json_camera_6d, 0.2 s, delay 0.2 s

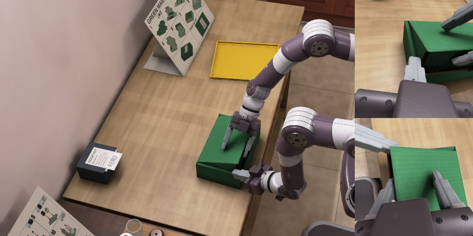R 198 107 1719, -31 90 30, -92 -36 14, 67. L 200 189 1678, -67 -8 74, 61 -62 49, 0. Base. Camera 1489, -7 -66 -75
{"right": {"position": [0.198, 0.107, 1.719], "rotation": [-0.235, 0.235, -0.943, -0.921, -0.363, 0.139], "gripper": 0.067}, "left": {"position": [0.200, 0.189, 1.678], "rotation": [-0.417, -0.780, -0.466, 0.612, -0.620, 0.491], "gripper": 0.000}, "base": [0.000, 0.000, 0.000]}

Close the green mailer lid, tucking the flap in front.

{"right": {"position": [0.204, 0.115, 1.725], "rotation": [-0.257, 0.228, -0.939, -0.926, -0.337, 0.171], "gripper": 0.066}, "left": {"position": [0.202, 0.194, 1.683], "rotation": [-0.433, -0.782, -0.448, 0.612, -0.620, 0.491], "gripper": 0.000}, "base": [0.000, 0.000, 0.000]}
